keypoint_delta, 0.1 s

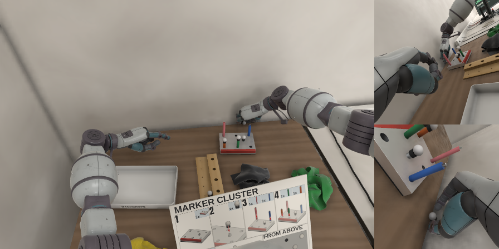R 233 905 1020, -12 86 49, -99 -8 -11, 15, tips 21 33 153, 23 83 155, 9 54 92. L -199 811 771, 42 87 26, -74 49 -46, 0, tips 44 -96 117, 40 -136 150, 8 -50 80. Base. Camera 931, -4 66 75, 100 6 0

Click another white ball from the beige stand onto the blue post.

R500506500495499500504500501t500500500i500500500m500500500 L500500500t500500500i500500500m500500500 B500500500
